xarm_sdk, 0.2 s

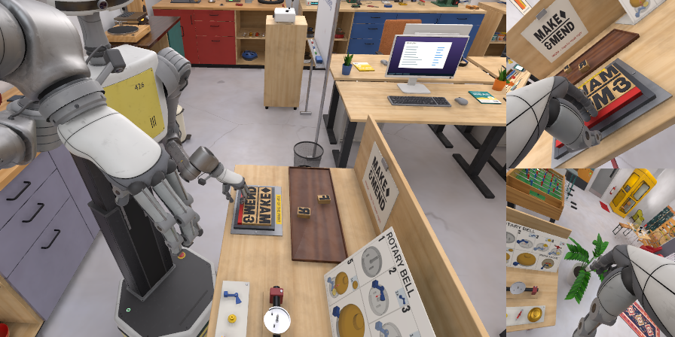R 596 -315 1484, 0 0 -100, 100 0 0, 104, tips 9 -10 133, 25 112 135, 7 113 135, -11 113 131. L 321 229 908, 6 4 -100, -87 -49 -7, 25, tips 15 -30 134, 25 -71 135, 7 -71 135, -11 -44 71. Base. Camera 852 -476 1776, -42 66 -62, 84 54 0
right.set_servo_cartesian([596.3, -315.2, 1483.5, -179.9, -0.1, 90.1])
right.set_gripper_position(850)
right.move_thumb(8.8, -10.0, 133.1)
right.move_index(24.9, 112.2, 134.9)
right.move_middle(6.5, 112.7, 135.3)
right.move_ring(-11.4, 113.1, 131.3)
left.set_servo_cartesian([320.8, 229.0, 907.6, -175.9, 0.0, -60.4])
left.set_gripper_position(203)
left.move_thumb(15.2, -30.2, 134.2)
left.move_index(25.1, -71.1, 135.2)
left.move_middle(7.1, -71.2, 135.1)
left.move_ring(-10.9, -43.8, 70.8)
base.move(0.0, 0.0, 0.0)

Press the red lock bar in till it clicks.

right.set_servo_cartesian([596.4, -315.1, 1483.5, -179.9, 0.0, 90.1])
left.set_servo_cartesian([321.2, 229.3, 898.3, -175.9, -0.1, -60.3])
left.move_thumb(15.1, -29.4, 134.1)
left.move_index(25.1, -72.0, 135.6)
left.move_middle(7.1, -71.1, 135.1)
left.move_ring(-10.9, -44.0, 70.6)
base.move(0.1, 0.0, 0.0)
